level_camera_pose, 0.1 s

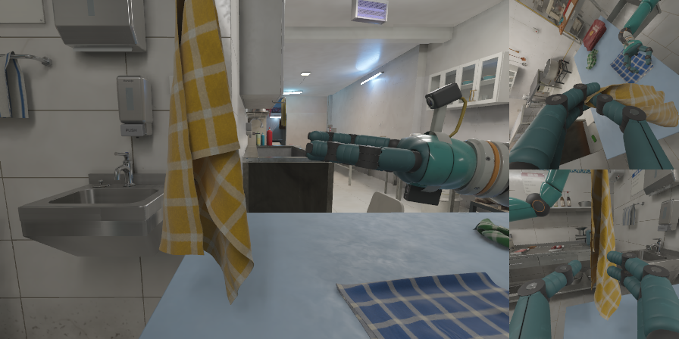R 78 18 297, -97 -12 21, 21 0 98, 34, tips 0 -26 145, 12 25 147, -12 25 147. L -83 -263 354, 84 52 19, -34 75 -57, 0, tips 0 0 144, 12 0 146, -12 -6 148. Base. Head 0 9. Camera 1106, 0 15 99, 100 0 0
R520505324403488521521500598034t500500500i500500500m500500500 L479434339584552519466575443000t500500500i500500500m500500500 B500500500 E500500

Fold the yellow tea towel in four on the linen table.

R515504324403488521521500598028t500503500i500498500m500498500 Lt500478486i500520489m500522488
